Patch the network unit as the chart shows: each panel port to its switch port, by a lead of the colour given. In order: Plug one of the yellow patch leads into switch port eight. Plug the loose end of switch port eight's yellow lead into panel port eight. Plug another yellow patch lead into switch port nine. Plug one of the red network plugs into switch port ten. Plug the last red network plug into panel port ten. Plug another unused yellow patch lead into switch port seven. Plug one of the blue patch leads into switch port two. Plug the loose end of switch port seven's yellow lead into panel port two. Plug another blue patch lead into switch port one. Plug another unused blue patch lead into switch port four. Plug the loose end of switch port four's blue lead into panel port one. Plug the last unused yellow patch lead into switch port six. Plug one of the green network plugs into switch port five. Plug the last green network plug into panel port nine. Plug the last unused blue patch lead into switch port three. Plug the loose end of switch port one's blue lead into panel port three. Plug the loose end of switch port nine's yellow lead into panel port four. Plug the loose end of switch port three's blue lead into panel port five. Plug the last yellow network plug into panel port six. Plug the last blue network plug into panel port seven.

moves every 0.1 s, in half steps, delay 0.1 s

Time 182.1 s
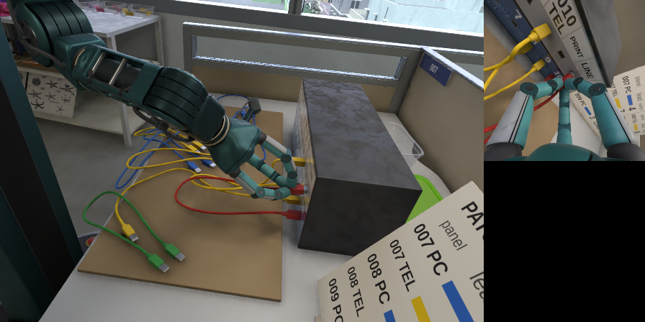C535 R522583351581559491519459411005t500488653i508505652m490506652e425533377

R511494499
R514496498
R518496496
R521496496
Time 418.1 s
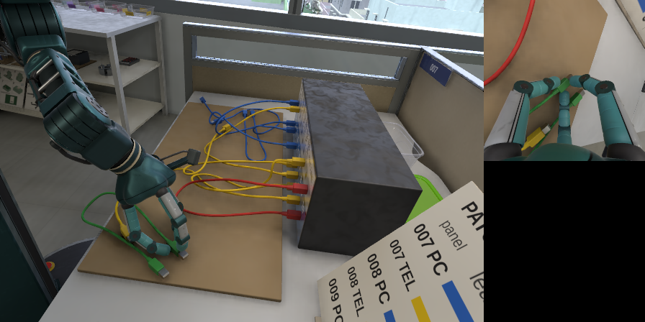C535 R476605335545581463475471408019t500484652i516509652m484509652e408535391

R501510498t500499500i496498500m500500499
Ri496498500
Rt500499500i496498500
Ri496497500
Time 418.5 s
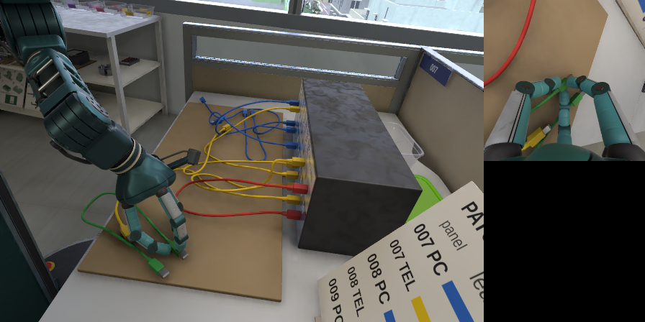C535 R476605335545581463475471408014t500484652i511507652m485509652e408535391

Ri499499499
Rt500504498i493496496m506497497
hold
hold
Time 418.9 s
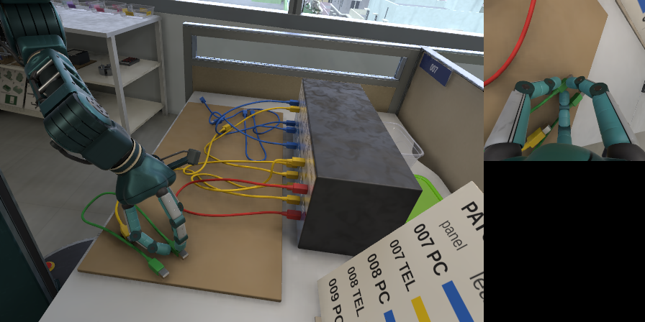C535 R476605335545581462475471408014t500485652i511506653m485509652e408535391

R500510500
hold
hold
hold
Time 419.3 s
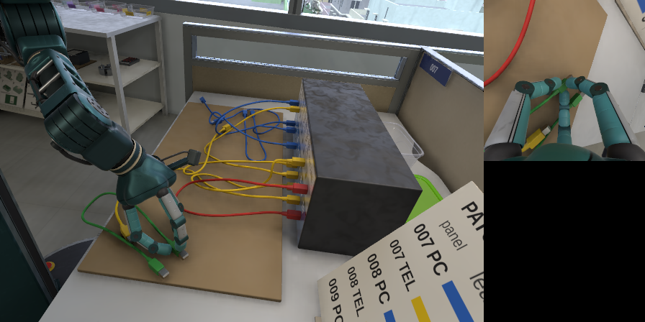C535 R476605335545581462475471408012t500485651i510506652m485508651e408535391

hold
hold
R500502500
R500494500
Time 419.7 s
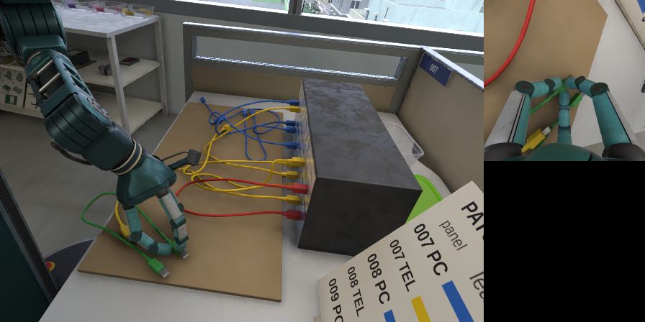C535 R476605335545581462475471408012t500486651i510506652m485508651e408535391

R500488500
R500484500t500505498m507496497
R501482498t500506497m508495496
R502480501t500507497m509494496
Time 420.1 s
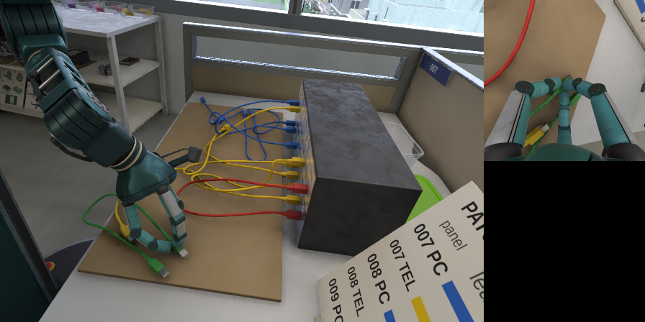C535 R476603335545581463475471408009t500485651i505503650m485508651e407536391

R500476503m509494496
R501472506498498499500t500507497m509493495
R502466517497494498500m509493495
R503460528497492495500m508493495
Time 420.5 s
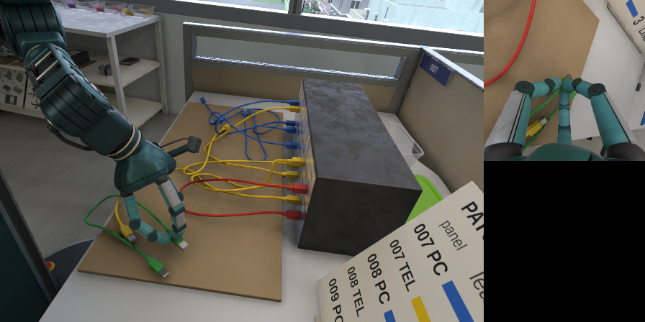C535 R476598335545581462476471408008t500486651i505503650m486508651e407536393

R503458548495486491500m508492495
R505458568491480488500m508492495
R505458588490476487500t499508496m509491494
R509460599491472485500t499509495i497498498m510490493
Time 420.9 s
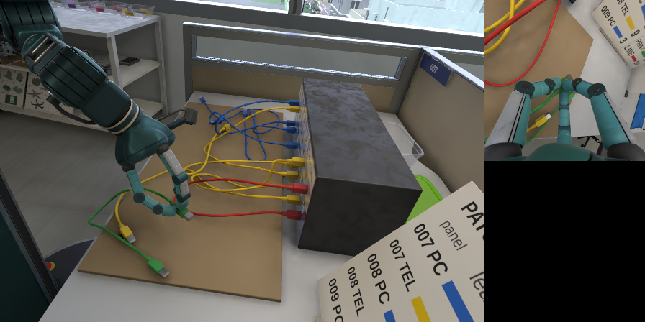C535 R477589345553577464483468407008t500486651i505503650m486508651e401535400

R517468605494470488500t499511495i496497498m512489492
R529478605498470493500t499511495m512488492
R539486605500472497500t499511495i496497498m512488492
R545490604501474498500t499511494i497498498m512488491
